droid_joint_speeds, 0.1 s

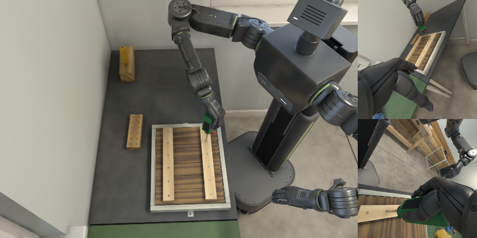R joints 104 49 -113 130 107 -39 -50, 357 -57 991, 21 8 -97, -41 91 -1, 36, tips 18 3 104, 20 51 107, 2 52 108, -12 51 103, -28 46 93. L joints 116 108 -112 128 109 -68 -42, 333 342 1017, 0 0 -100, -50 87 0, 81, tips 13 10 103, 18 -89 104, 3 -90 105, -11 -90 102, -24 -88 86. Torso joints 744. Base. Camera 808 406 1993, -28 -46 -84, -85 53 0

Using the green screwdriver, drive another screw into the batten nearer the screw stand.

[0.08, 0.13, 0.19, -0.20, 0.36, -0.28, -0.24, 0.74, 0.000, 0.000, 0.000, 0.000, 0.000, 0.000, 0.000, 0.000, 0.000, 0.000, 0.000, 0.000, 0.000, 0.000, 0.000, 0.00, 0.00, 0.00, 0.00, 0.00, 0.00, 0.00, 0.00, 0.000, 0.000, 0.000, 0.000, 0.000, 0.000, 0.000, 0.000, 0.000, 0.000, 0.000, 0.000, 0.000, 0.000, 0.000, 0.001, 0.000, 0.000, 0.00]
